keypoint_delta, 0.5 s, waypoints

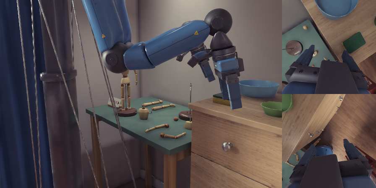R 260 193 732, 22 98 -2, -9 0 -100, 94. L 301 192 1140, 42 91 -4, -9 0 -100, 94. Base. Camera 474, 0 23 97, 100 2 0

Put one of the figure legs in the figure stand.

R500500500 L479522555493505542474509463 B500500500
